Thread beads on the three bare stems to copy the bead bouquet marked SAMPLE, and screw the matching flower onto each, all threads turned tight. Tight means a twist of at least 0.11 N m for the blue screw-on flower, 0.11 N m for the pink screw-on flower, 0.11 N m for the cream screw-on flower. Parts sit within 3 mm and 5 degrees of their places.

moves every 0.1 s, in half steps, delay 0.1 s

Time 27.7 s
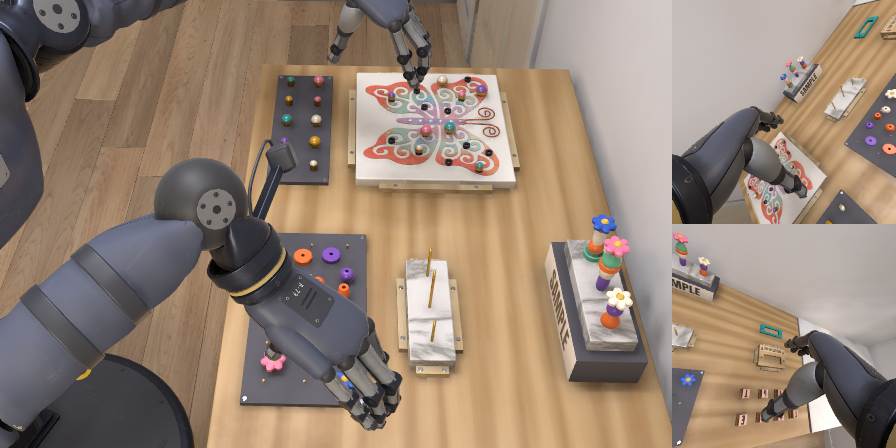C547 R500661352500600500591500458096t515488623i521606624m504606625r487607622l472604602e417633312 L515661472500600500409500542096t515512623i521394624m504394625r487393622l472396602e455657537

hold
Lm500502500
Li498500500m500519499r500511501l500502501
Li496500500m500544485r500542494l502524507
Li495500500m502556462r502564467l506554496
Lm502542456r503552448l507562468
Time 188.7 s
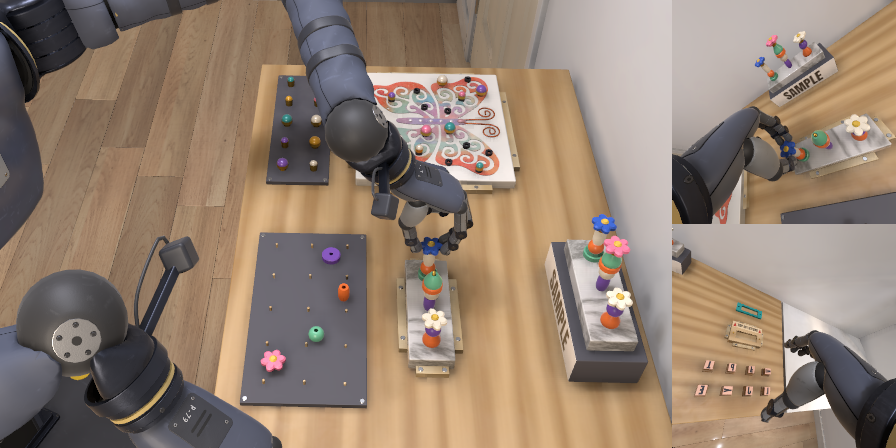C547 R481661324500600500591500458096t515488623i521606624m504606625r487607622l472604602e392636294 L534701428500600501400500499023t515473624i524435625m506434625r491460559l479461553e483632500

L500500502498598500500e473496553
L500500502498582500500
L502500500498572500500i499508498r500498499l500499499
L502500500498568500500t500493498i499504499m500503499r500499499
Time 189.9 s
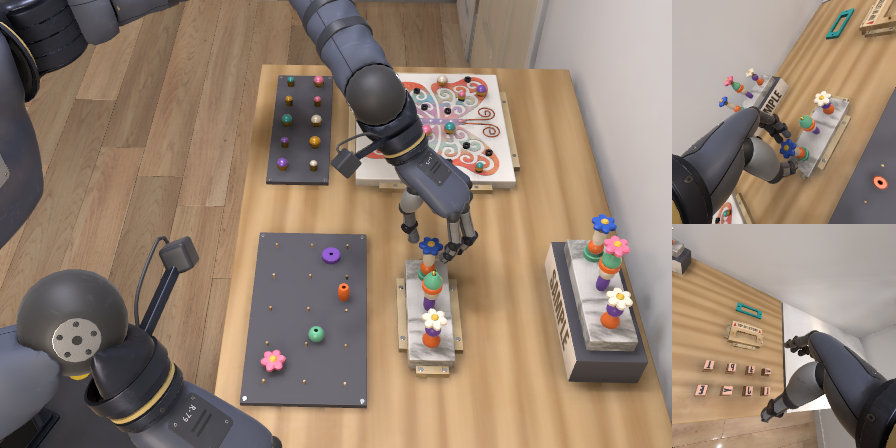C547 R481661324500600500591500458096t515488623i521606624m504606625r487607622l472604602e392636294 L534701429500600500412500547035t515478624i524428626m506429625r490461560l479461555e478635512

L500498498502396500500r500500503l500500502
L500500498502388500500r500500502e536492412
L500500498502386500500r500500502l500500502
L500500500502386500500l500500502
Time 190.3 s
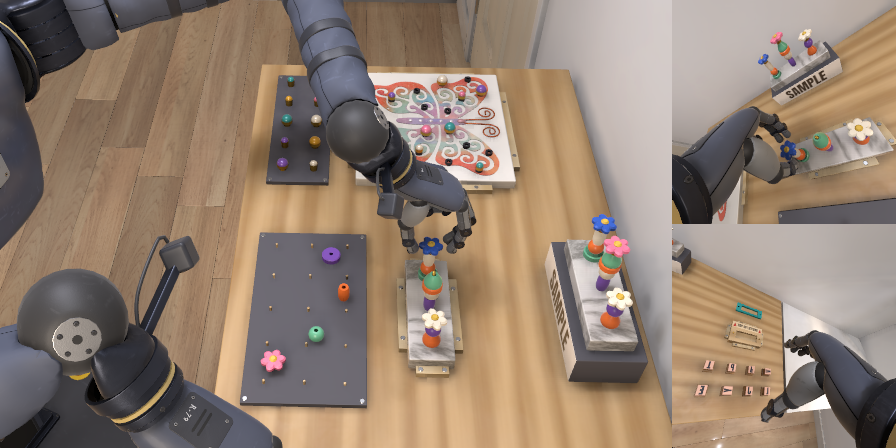C547 R481661324500600500591500458096t515488623i521606624m504606625r487607622l472604602e392636294 L534701428500600499404500473036t515479624i524428626m507428625r490460564l479461557e484634499

L498500500502392500500t500495500i500506500m500505500r500500502l500500502e523506401
L496500500502410502500
L496500500502436502500i500506500m500505500
L498502500500466502500t500499500i500506500m500505500
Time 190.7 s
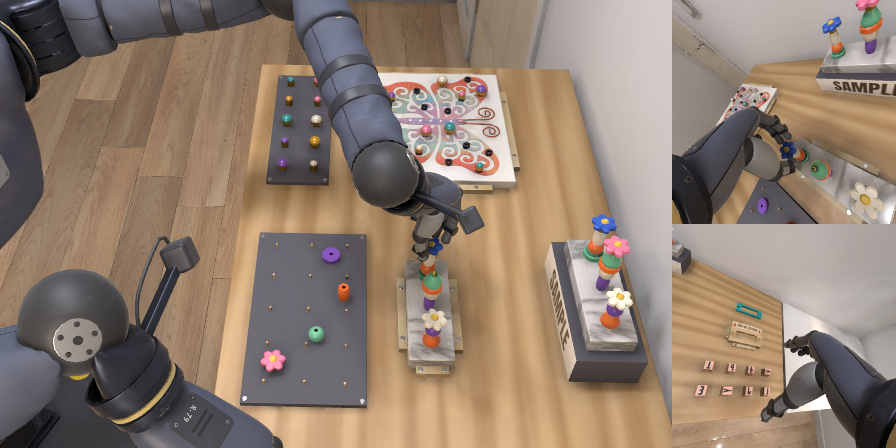C547 R481661324500600500591500458096t515488623i521606624m504606625r487607622l472604602e392636294 L534701428500600500444500417028t515475624i524433626m507432625r490460566l478461559e488635481

Lt500501500i500506500m499500500
Lt500498499i500502499m500501499
Lt501491498i499503498m500503498r500499498l501500499
L498500498500510500500t501489498m500504499r500500497l501499497
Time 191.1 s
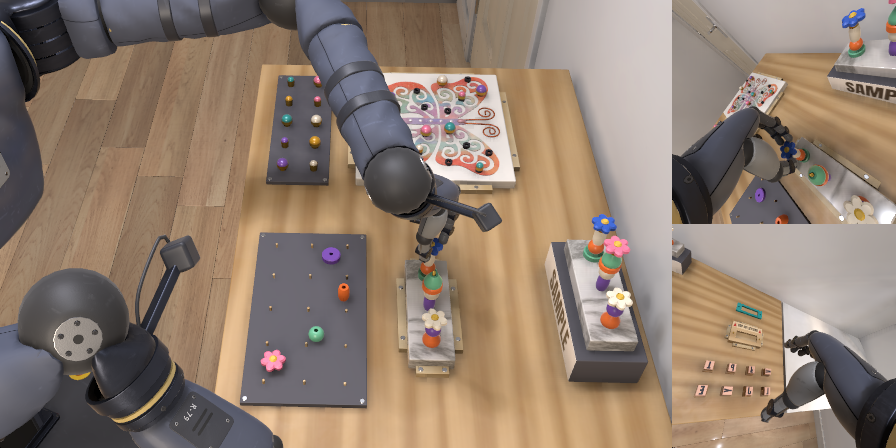C547 R481661324500600500591500458096t515488623i521606624m504606625r487607622l472604602e392636294 L534701429500600500452500412026t515475624i524435626m506433625r490460566l478461559e489636477

L498500500500534500500t501491498i499504499
L500500502500564500500i499506499m500505499r500500497
L500500502500590500500t500492498r500500497l500500498e485482573
L500500500500606500500t500490498m500505498l500500498
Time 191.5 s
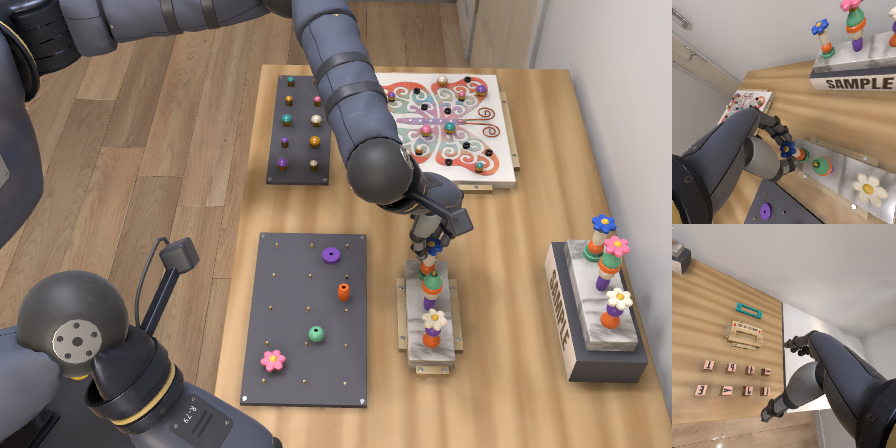C547 R481661324500600500591500458096t515488623i521606624m504606625r487607622l472604602e392636294 L534701428500600500426500432024t516474624i524435625m506434625r490460563l479460556e488635483

L500500500500612500500t500488497i499506498r500500497l500500498
L500500500498614500500t500487497i499507498m500506498r500500497l500499498e467504596
L498500502498612500500l500499498
L498500502498606500500r500499497l500499498e467500568
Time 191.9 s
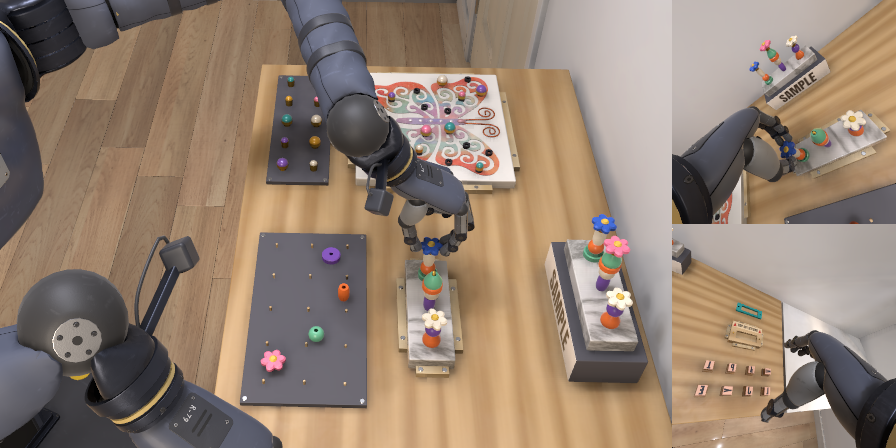C547 R481661324500600500591500458096t515488623i521606624m504606625r487607622l472604602e392636294 L534701428499600500400499507024t515474624i524436625m506434625r490460559l479460553e483634502

L500500502498592500500l500499498
L500500502498578500500
L500500502500570500500t501490497i499506498m500505498r500499499
L502500502500566500500t500496499i500502499m500502499r500500501
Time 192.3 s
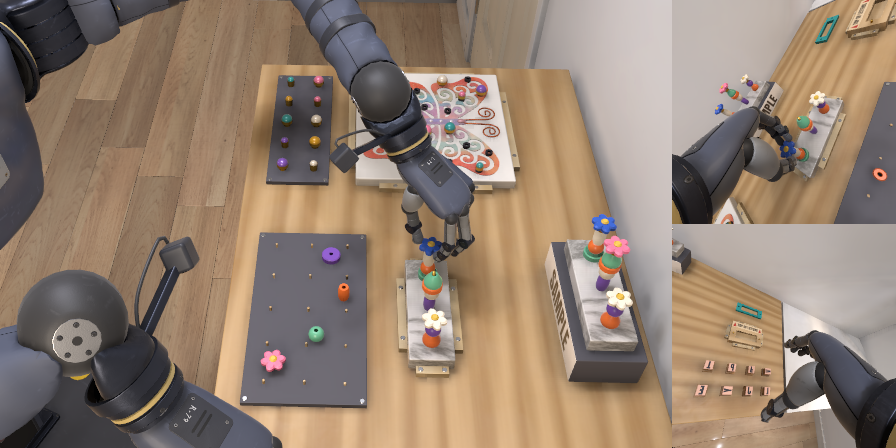C547 R481661324500600500591500458096t515488623i521606624m504606625r487607622l472604602e392636294 L534701428500600501425500566024t515473624i524435625m507434625r491459557l478458551e478635512

L502500500498554500500t500501500i500499500m500499500l500501501e500510502
L502500500498512500500t500502500i500498500m500498500
L500500500498464500500t500503500i500497500m500497500
L498500500500436502500t499504500i500496500m500496500
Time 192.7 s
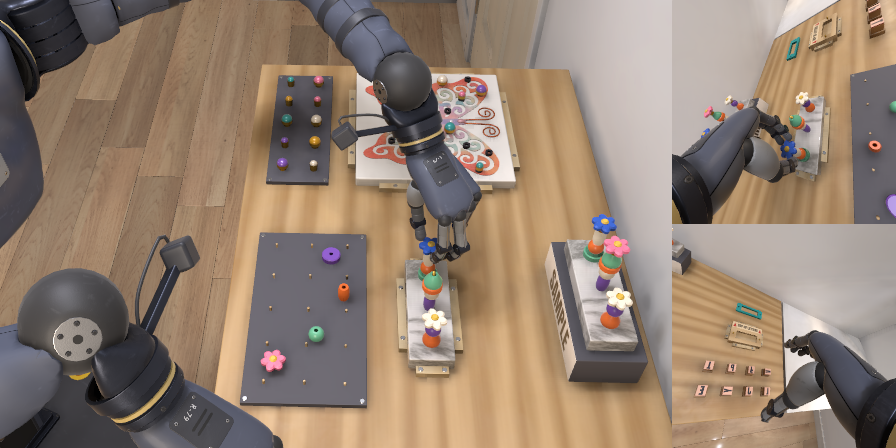C547 R481661324500600500591500458096t515488623i521606624m504606625r487607622l472604602e392636294 L534701428500600500441500581028t516475624i524434625m507432625r491459558l478459552e477636513

L500498500500428502500t499502500
L502498500500426500500i500496500r500500501l500500501
L502500500500414498500m500499500r500500503l501502502
L500500498500400498500t500501500m500499500r500501503l501501505
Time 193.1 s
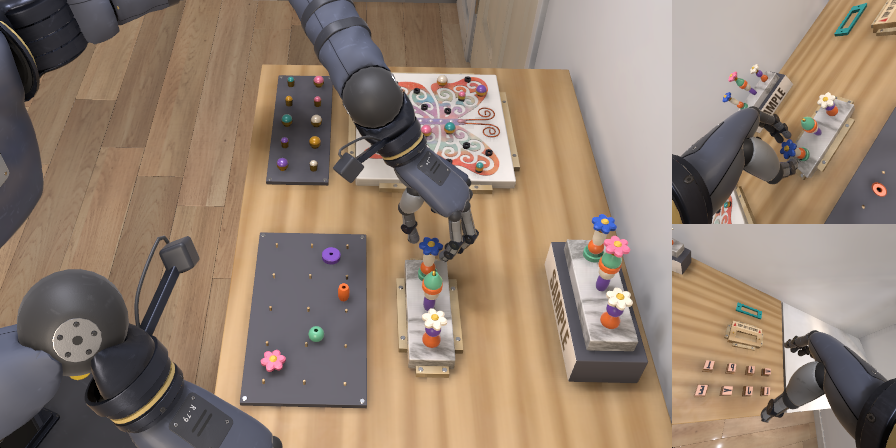C547 R481661324500600500591500458096t515488623i521606624m504606625r487607622l472604602e392636294 L534701429499600500409500541034t515478624i524429625m507429625r491459558l478459553e478633511

L500500498500392500500i499499500e532490424
L500500498500388500500r499500502
L500500498502386500500r500500502l500500502e531496398
L500500498502386502500t500499500i500501500m500501500r500500505l500500503
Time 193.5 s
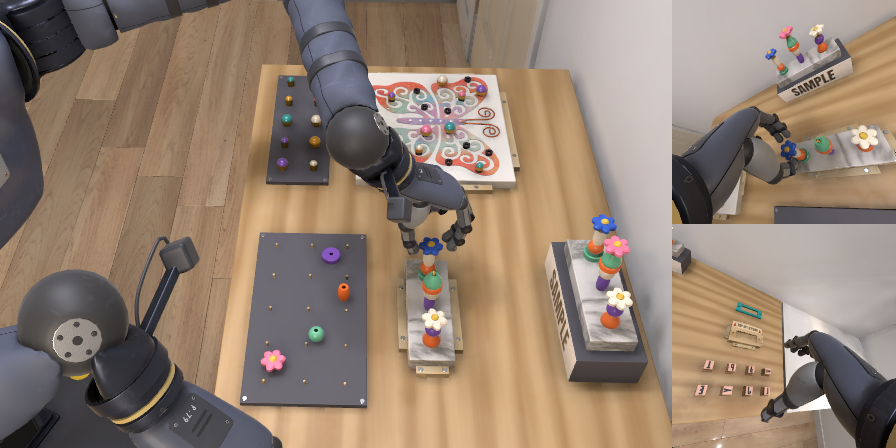C547 R481661324500600500591500458096t515488623i521606624m504606625r487607622l472604602e392636294 L534701428501600499407500464036t515479624i523428625m507428625r490460562l479460557e484632497

L500500500502400502500t500496500i500505500m500505500r500500504
L498500500502422502500l500500501
L496500500500452502500t500496500i500505500m500505500e506506458
L496500500500480502500t500496500i500505500m500505500
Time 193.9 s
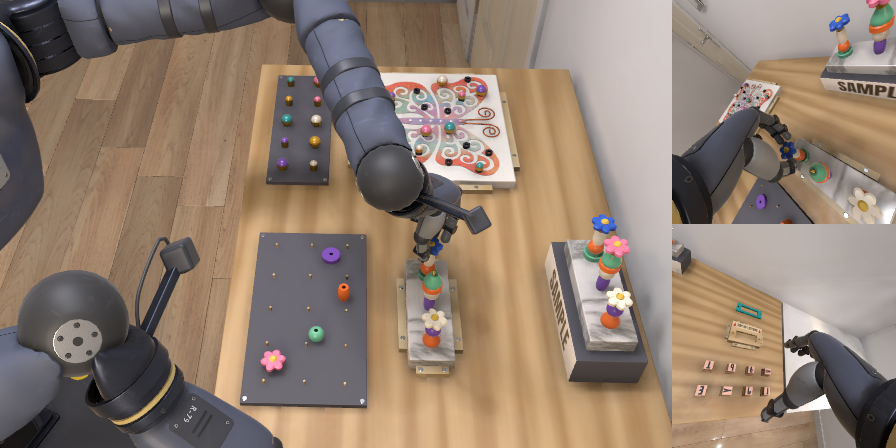C547 R481661324500600500591500458096t515488623i521606624m504606625r487607622l472604602e392636294 L534701428500600500448500414029t515476624i523432625m507432625r490460566l479461560e488635479

L498500500t500500501i500505500m499500500
Li500501500m500501500
Lt500494499i500502499m500503499r500500499
L500500500500520500500t501489497i499503498m500505498r500500497l501500497
L500500500500550500500t501490497i499505498
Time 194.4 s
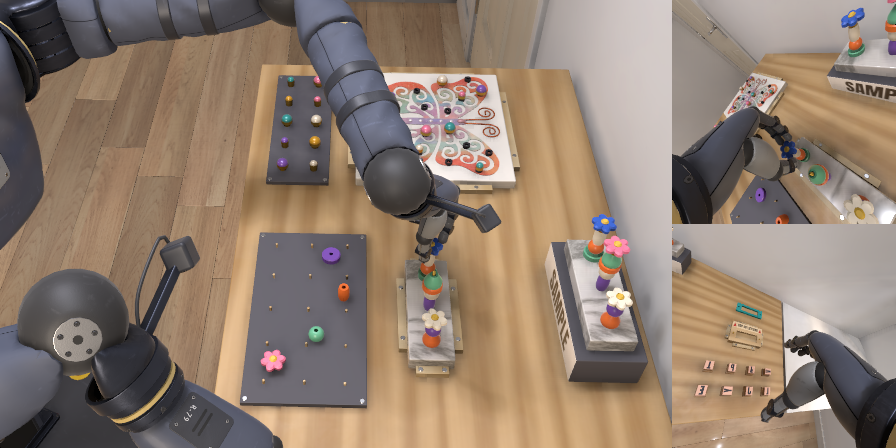C547 R481661324500600500591500458096t515488623i521606624m504606625r487607622l472604602e392636294 L534701428500600500452500412027t515475625i524434626m506433625r490460566l479461559e488635477

L500500500500578500500t501490498i499507499m500507498r500500497e489486565
L500500500500600500500r500500497l501500498
L500500500498610500500t500490498l500500498e475490597
L498500500498614500500t500488497r500500497l500500498
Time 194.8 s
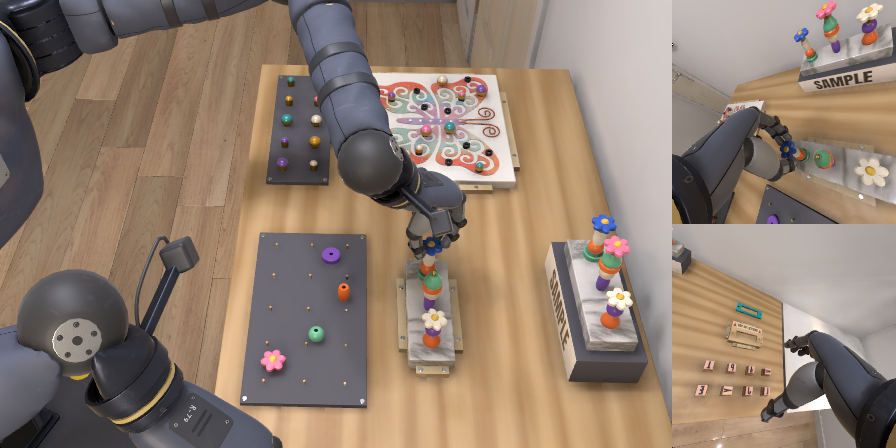C547 R481661324500600500591500458096t515488623i521606624m504606625r487607622l472604602e392636294 L534701428500600501415500448024t515474624i523435625m507434625r490460562l479461556e486633489

L498500500500612500500t500487497m499506498r500500497l500500498
L498500500500610500500t500485496i499507498m499507498l500499498e466506578
L498500500498598500500r500499498l500499498e473498553
L500500502498582500500l500499498
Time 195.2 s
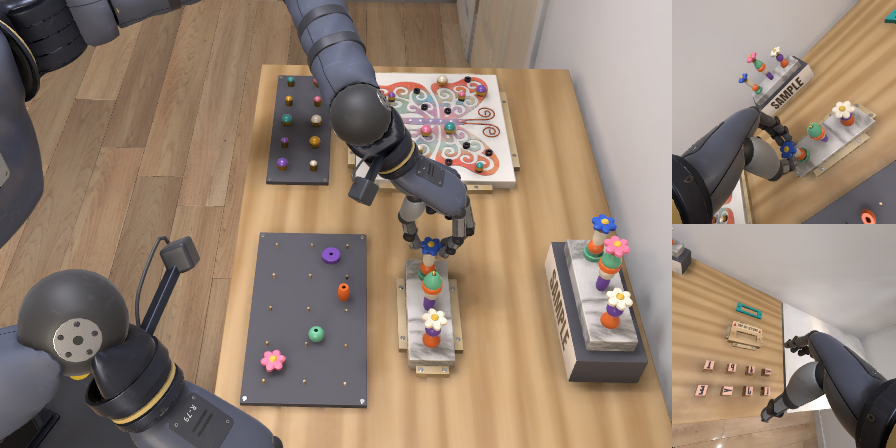C547 R481662324500600500591500458096t515488623i521606624m504606625r487607622l472604602e392636294 L534701428500600501404500527024t516474624i524435626m506434625r490460559l479460554e480633507

L500500502498572502500m500508497r500499498
L500500500498568502500t500492498i500505499m500505498r500500499
L500500500498562500500t500499500i500501500m500501500r500500501l500500501
L500500500498540500500t499501500i500499500m500498500e502506498
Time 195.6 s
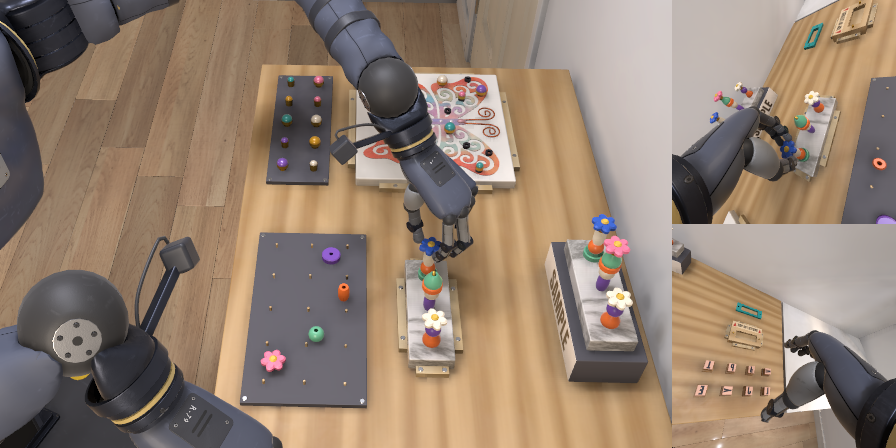C547 R481661324500600500591500458096t515488623i521606624m504606625r487607622l472604602e392636294 L534701428500600500433500574024t516474624i524435626m506435625r491459557l479459552e477634513

L500500500500492500500t498502500i500498500m500497500
L500500500502452500500t498503500i500497500m500496500e500488498
L498500500500432500500t499505500i500494500m500494500r500501501l500501501e502504498
L500500500500426500500t500503500r500500502l500500502
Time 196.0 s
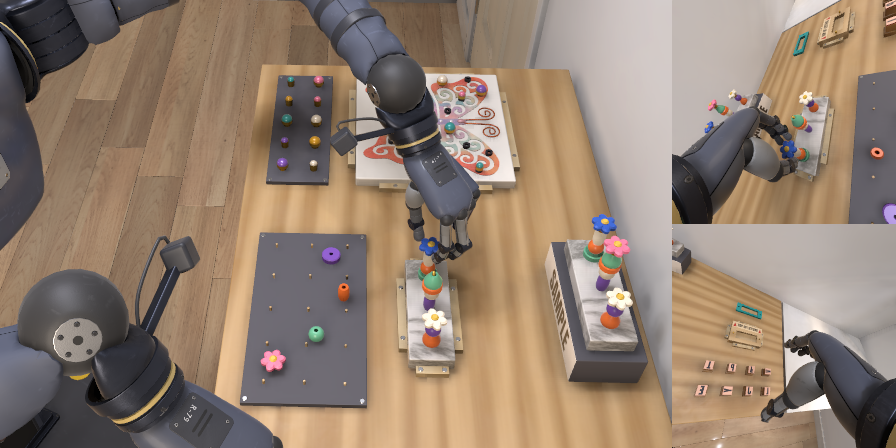C547 R481661324500600500591500458096t515488623i521606624m504606625r487607622l472604602e392636294 L534701428500600501433500575029t516476625i524432626m506432625r491459558l478459553e477634513

L502500500500422500500t500501500r500500502l500500503
L502498498500410500500r499499504l500500503
L500498498500396500500r499500504l500500503
L500498498500390498500
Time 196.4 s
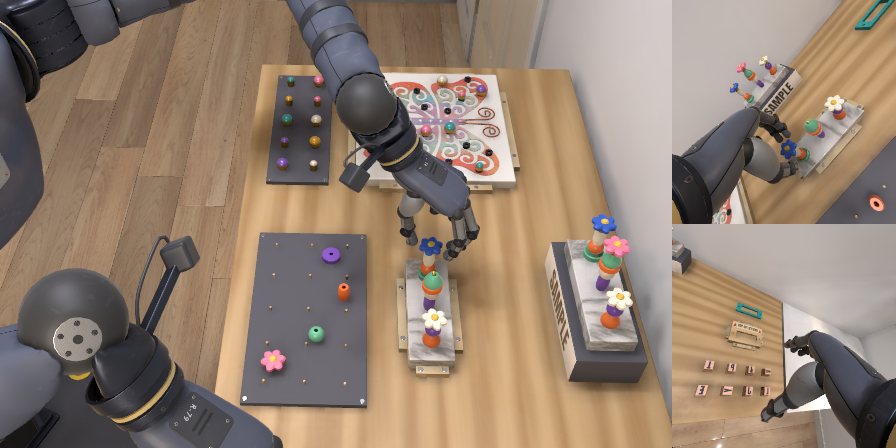C547 R481661324500600500591500458096t515488623i521606624m504606625r487607622l472604602e392636294 L534701429499600500403499525037t515479625i524427626m506427625r490460561l478460556e480634508

L500500500502386500500r500500502l500500502e534494406
L500502500502386502500r500500502
L500500498502390502500t500494500i500507500m501505500r500500502l501501502e523504401
L498500498502408502500
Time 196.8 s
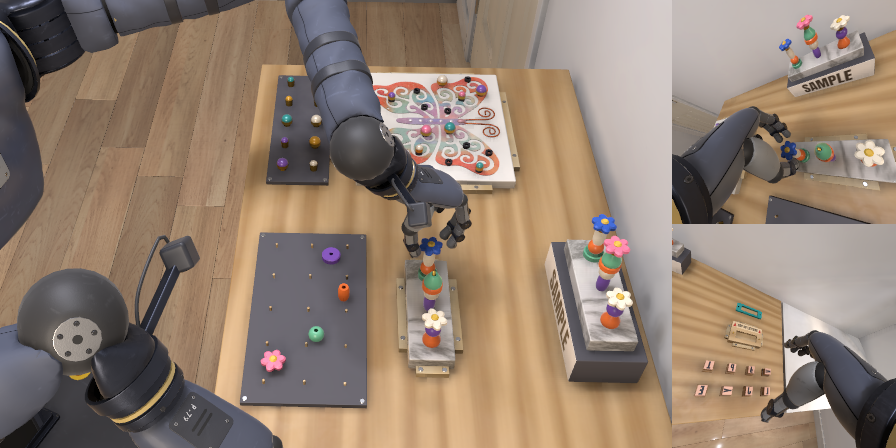C547 R481661324500600500591500458096t515488623i521606624m504606625r487607622l472604602e392636294 L534701429500600499415500447037t515479625i524427626m506427625r490460565l478460558e486634490

L498500500502432502500i500507500m500505500
L498502502502464502500t499500500i500507500m500505500
Li500505500m500505500
L498500500i500502499m500506499
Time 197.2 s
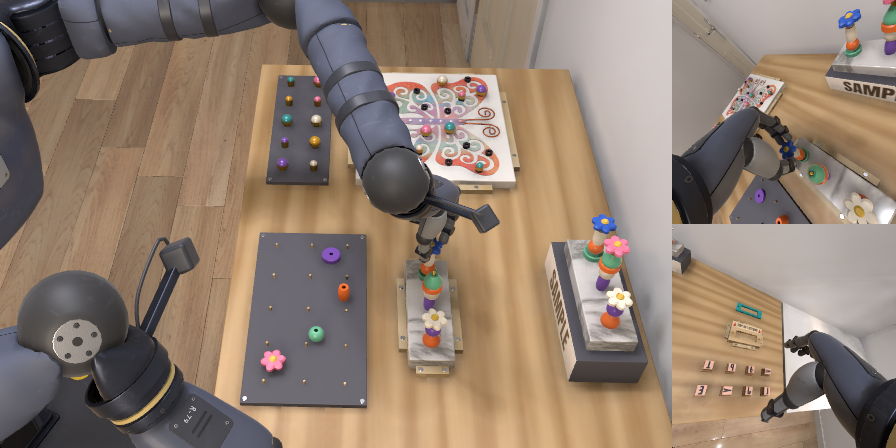C547 R481662324500600500591500458096t515488623i521606624m504606625r487607622l472604602e392636294 L534701428500600500452500412026t515475625i524435626m506433626r490460566l479461560e489636477

L498500498500500500500t501493499i499504499m500501499
Lt502487497i499506498m500503498r500500497l500500498
Lt502482495i498509497m499505497
L498500500t502489497i499507498m499505498r500500497l501500497
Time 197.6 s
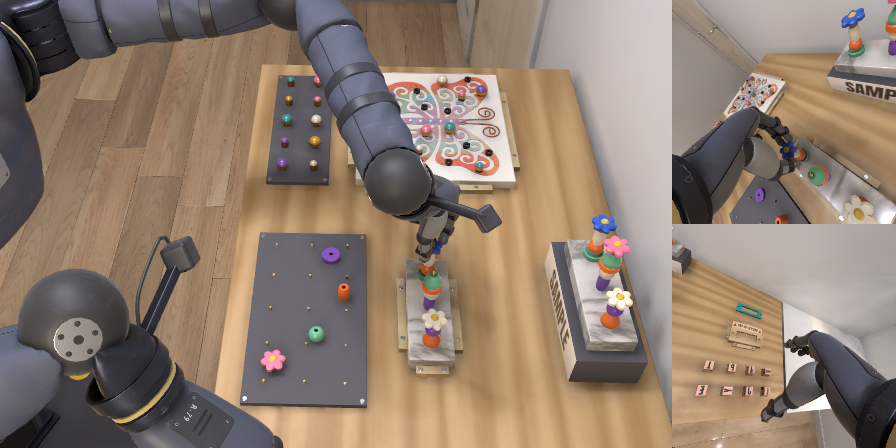C547 R481661324500600500591500458096t515488623i521606624m504606625r487607622l472604602e392636294 L534701428500600500452500412024t515474625i524436626m507434625r490460566l479461559e489636477

Lr500500497l501499497
L500500502500526500500t501490498i499508498
L500500500500568500500t501489498i498508498r500500497l500500498e491484557
L498498500500596500500r500499497l500500498
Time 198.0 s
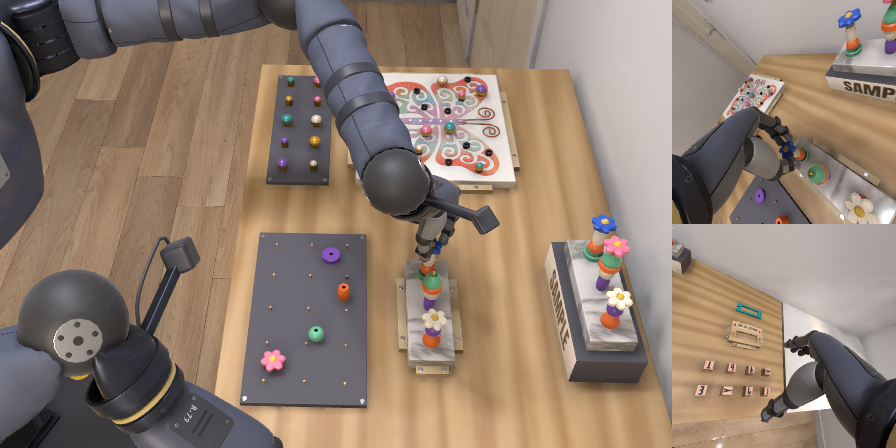C547 R481662324500600500591500458096t515488623i521606624m504606625r487607622l472604602e392636294 L534701428500600500446500416023t515473624i525436626m506434625r490460561l479460556e488636479

L500498500500606500500
L500500500500606500500t498489497m501504499r500499497l500499498e473492595
L500500500498606500500t497487496i499509497l500499498
L500500500498606500500t496485496i499510497m501505498r500499498l500499498
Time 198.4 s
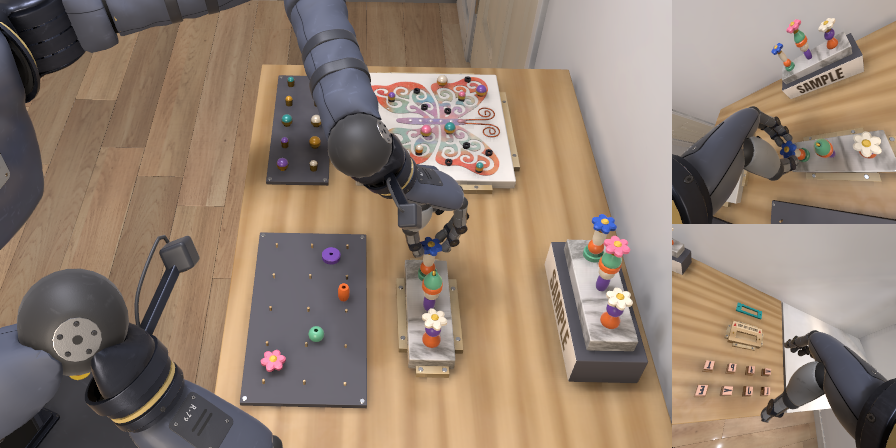C547 R481661324500600500591500458096t515488623i521606624m504606625r487607622l472604602e392636294 L534701428500600501404500473023t518473625i524436626m505435625r490459559l478460553e485634496

L500500500498604500500t496484496i499511497m500506498l500499498e467508572
L500500502500592500500t494485496r500499499
L500500504498574500500r500499499
L502500504498556500500t492486495i498509497
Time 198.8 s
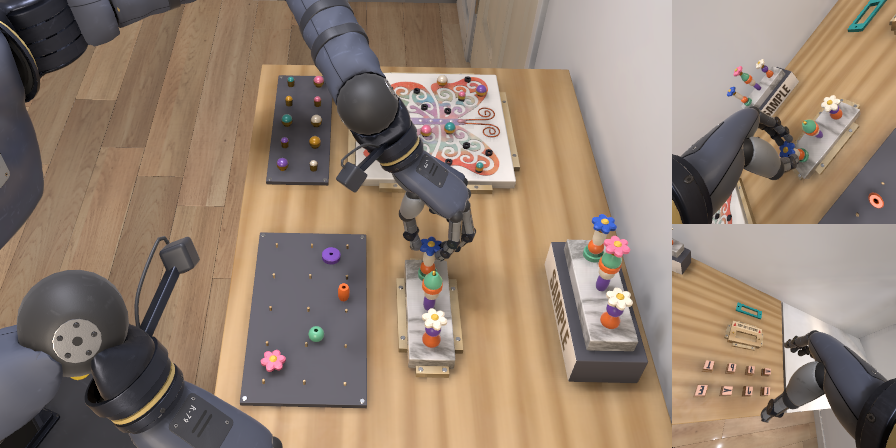C547 R481661324500600500591500458096t515488623i521606624m504606625r487607622l472604602e392636294 L534701428500600501411499545021t520472624i524437626m506435625r490458556l478458551e479635510

L502500504498540500500
L502498502498526500500t490486495m501507497
hold
hold
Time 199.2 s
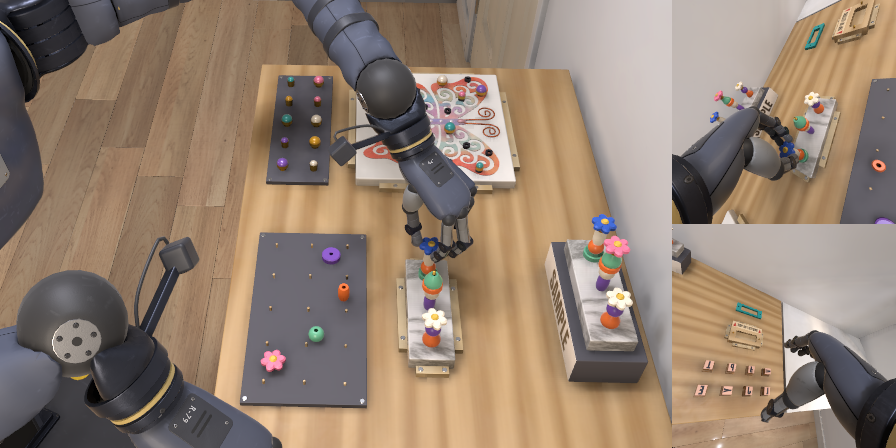C547 R481661324500600500591500458096t515488623i521606624m504606625r487607622l472604602e392636294 L534701428500600500429500570021t520472624i524437626m505435625r490458556l478458551e477636514

hold
L502498504500498500500t494493498i500504499m500503499
L502498504502496500500t501500500i500499500m500501500
Lt500501500i500498500m500499500
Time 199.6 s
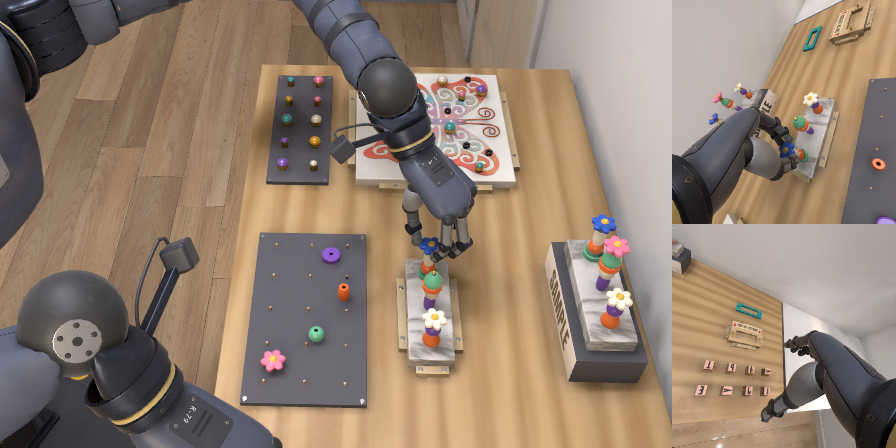C547 R481661324500600500591500458096t515488623i521606624m504606625r487607622l472604602e392636294 L534701428500600500429501571022t520472624i524437626m506434625r490458556l478458551e477636514

L502500502500498502500t499503500i499498500m500497500
Lt498504500i500497500m500496500
Lt497507500i500491500m500493500r500501502l500501501
Lt496506500m500495500r500503503l501503503
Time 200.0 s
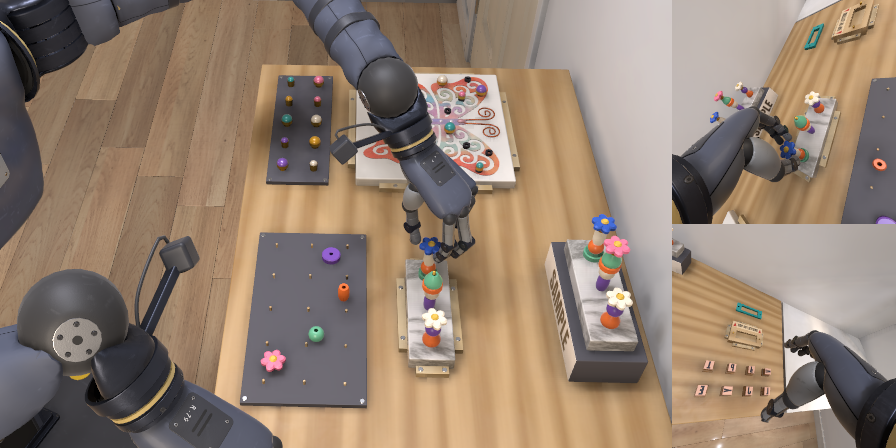C547 R481661324500600500591500458096t515488623i521606624m504606625r487607622l472604602e392636294 L534701428500600500428500570029t520476624i524433626m506431625r490458556l478458551e477636513

Lt496503500i500495500r500502506l500501504
Lm501500500r500501504l501501503
L500488500t498499500r500500503l501500506
L498470500500498500500t499501500i500499499m500499500r500500502
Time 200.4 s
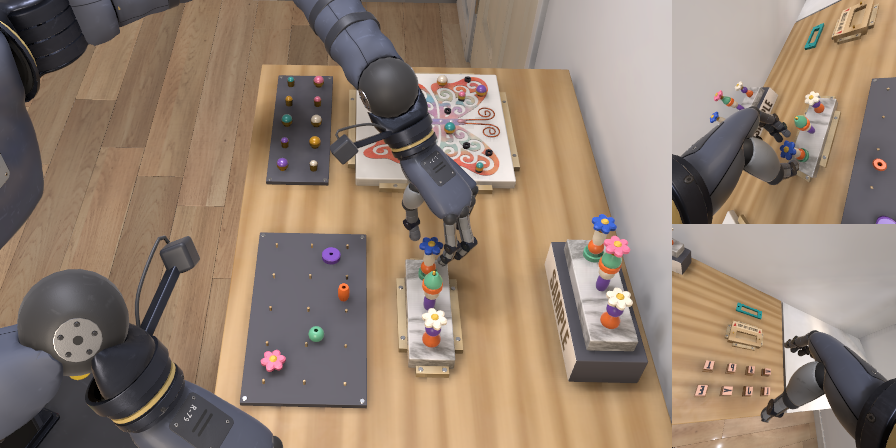C547 R481661324500600500591500458096t515488623i521606624m504606625r487607622l472604602e392636294 L534701428500600500428500570038t516480624i524427626m506427625r490460561l478460555e477636513

L481466489500490498500m500498500r500500502e498478498
L457476472500480500500i500499500r500500502
L436490457500472500500r500500502
L426498449500466500500r500500502
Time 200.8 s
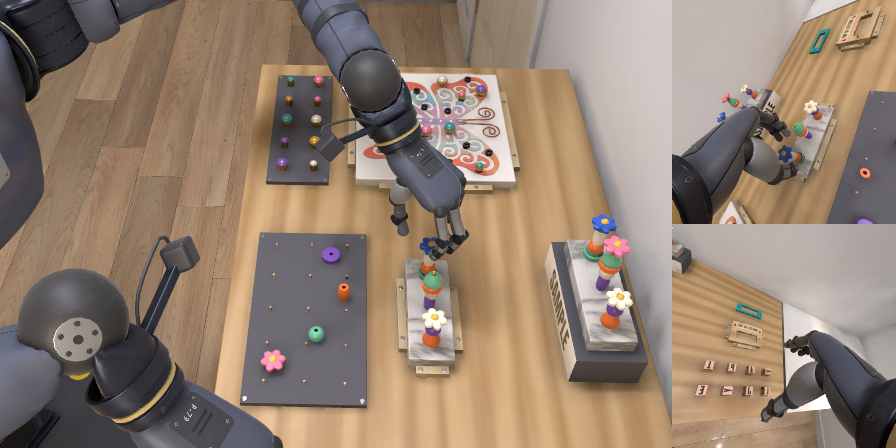C547 R481661324500600500591500458096t515488623i521606624m504606625r487607622l472604602e392636294 L528695425500600500422500562041t516481624i524425625m506425625r490460564l479460559e477633513

L423504446500464500500
L423508446500464500500r500500501
L421512446500464500500e529486433
L421514448500464502500
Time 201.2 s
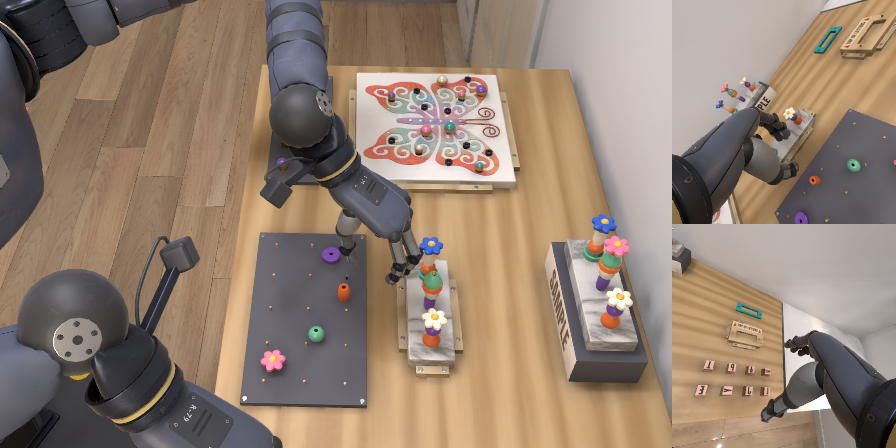C547 R481661324500600500591500458096t515488623i521606624m504606625r487607622l472604602e392636294 L512697414501600500408501540041t516481624i524426626m506425625r490460566l479460559e481631505

L423518448500464502500
L423522448500464500500
L426528449500464500500e521508389
L428534451500464500500e515512389
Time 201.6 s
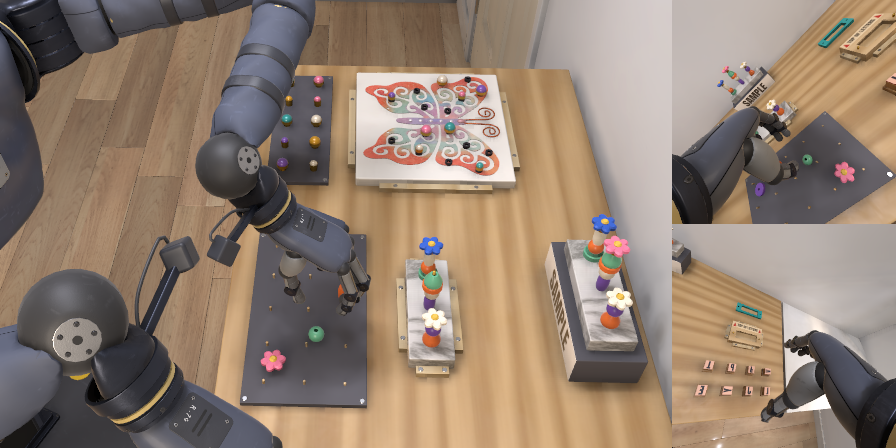C547 R481661324500600500591500458096t515488623i521606624m504606625r487607622l472604602e392636294 L495701403501600500401501515041t516481624i524426626m506425625r490460566l479460559e487631486

L438536459500468502500
L452536468500474502500
L469528479500482500500
L481522489500488500500
